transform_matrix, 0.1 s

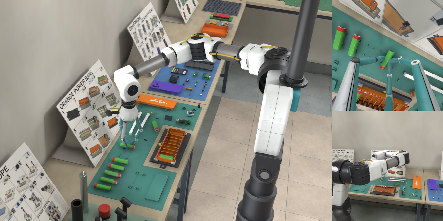R 578 -130 14, 0 0 -100, -3 -100 0, 9, tips 0 -15 197, 4 8 195, -3 8 196. Base. Camera 65 1356 1227, 20 -81 -55, -96 -27 6
matrix: 1.000 -0.031 0.000 0.578 -0.031 -1.000 0.002 -0.130 0.000 -0.002 -1.000 0.014; gripper: 0.009; thumb: 0.000 -0.015 0.197; index: 0.004 0.008 0.195; middle: -0.003 0.008 0.196
base: 0.000 0.000 0.000

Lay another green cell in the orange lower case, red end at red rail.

matrix: 0.994 -0.105 -0.001 0.578 -0.105 -0.994 0.003 -0.130 -0.002 -0.003 -1.000 0.026; gripper: 0.057; thumb: 0.000 0.024 0.179; index: -0.034 -0.020 0.169; middle: 0.036 -0.021 0.169
